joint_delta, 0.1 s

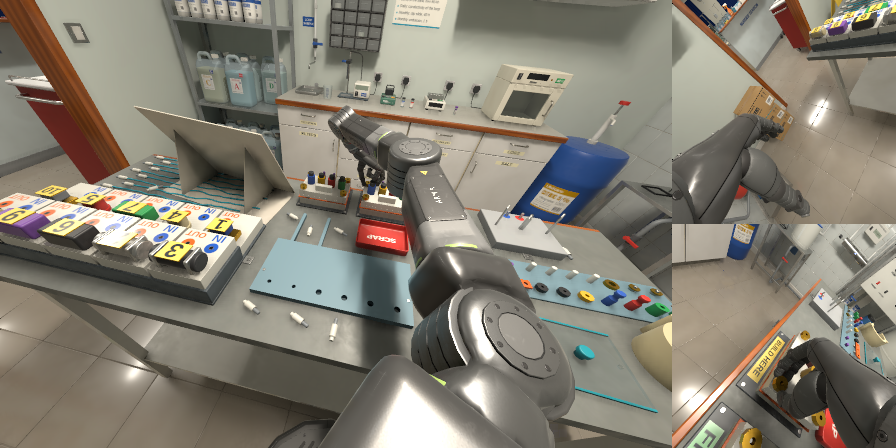R joints 103 54 -105 35 68 -106 117, 454 -673 74, 0 0 -100, -77 -64 0, 15, tips 7 33 123, 25 61 125, 6 64 125, -10 41 58, -22 41 53. L joints 74 112 -24 101 110 -96 2, 261 522 330, 0 0 -100, -100 0 0, 96, tips 15 12 123, 21 -106 124, 4 -106 125, -13 -107 122, -28 -104 102. Torso joints 231. Base. Head -48 38. Camera 98 -65 476, 47 -59 -66, -74 -67 7

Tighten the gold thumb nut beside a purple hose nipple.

R500500500499500500499502t500498500i500501499m500502500r500500500l501500499 B500500500
